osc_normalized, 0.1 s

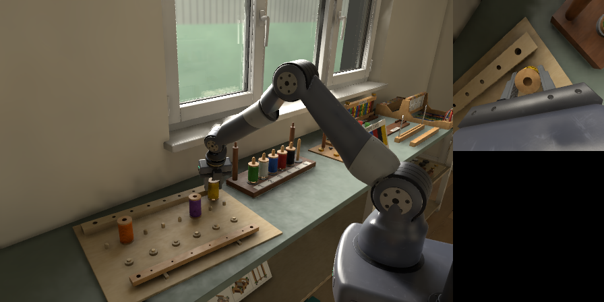R 640 -183 61, 21 -27 -94, -79 -61 0, 41. Base. Camera 160 793 649, 37 -85 -38, -91 -40 1

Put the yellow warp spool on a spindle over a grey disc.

[-0.006, -0.006, 0.075, 0.000, 0.001, -0.008, 0.43, 0.000, 0.000, 0.000]
